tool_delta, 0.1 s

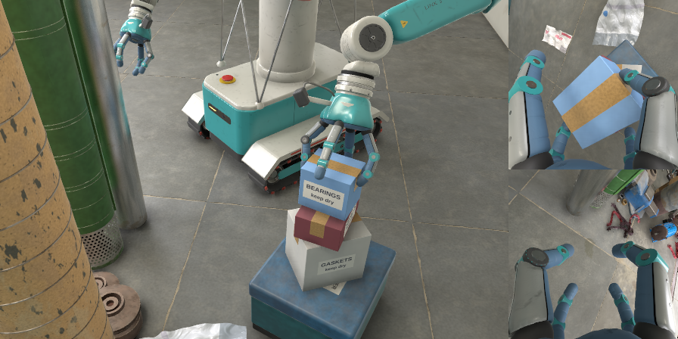R -340 534 1134, -22 75 -63, -95 -1 31, 66, tips 0 -40 123, 39 0 123, 0 40 123, -40 0 123. L 130 461 585, -21 84 -50, -87 7 48, 79, tips 0 49 124, 76 0 121, 0 -44 123, -76 0 122. Camera 840, 0 61 79, 100 0 0

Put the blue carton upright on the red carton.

R500500500500500500501t500500500i501500499m500500500r500500500 L499500501500500500485t500481497i500500500m500526494r500500500
